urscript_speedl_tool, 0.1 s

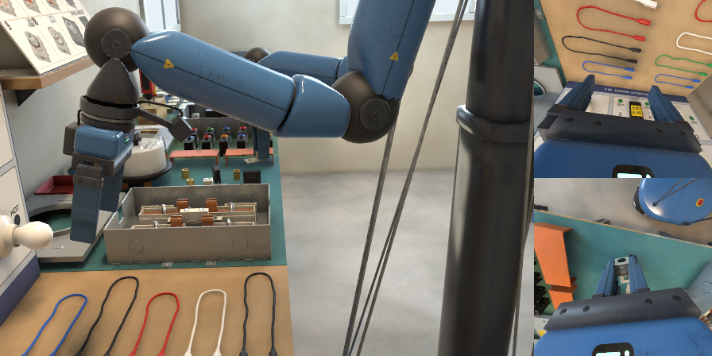R -27 400 1275, 0 100 1, 37 1 -93, 23. L -229 273 618, -24 97 -5, 2 -5 -100, 94. Base. Camera 475, -1 35 94, 100 3 0

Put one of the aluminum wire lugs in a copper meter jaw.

speedl(in_tool([-0.090, 0.195, -0.061, 0.00, 0.00, 0.26]), a=5) # right
rq_move(255) # right
speedl(in_tool([0.000, 0.000, 0.000, 0.00, 0.00, 0.00]), a=5) # left
rq_move(0) # left
set_base([0.000, 0.000, 0.00])
